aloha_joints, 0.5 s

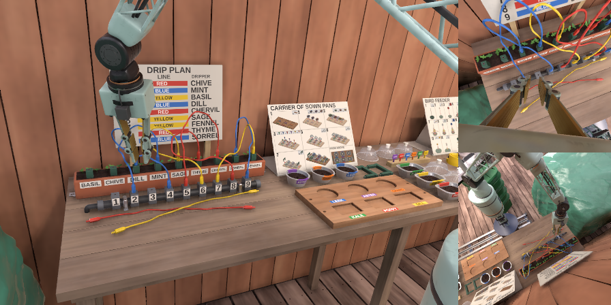R joints 54 50 89 -28 36 85, 493 -794 194, -14 -28 -95, -89 45 0, 24. Torso joints 266. Base. Camera 593 164 602, -35 -85 -38, -93 36 6
[0.941, 0.867, 1.559, -0.494, 0.628, 1.485, 0.13, 0.266, 0.000, 0.000, 0.000]

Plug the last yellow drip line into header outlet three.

[1.040, 0.917, 1.466, 0.045, 0.767, 1.152, 0.13, 0.266, 0.000, 0.000, 0.000]
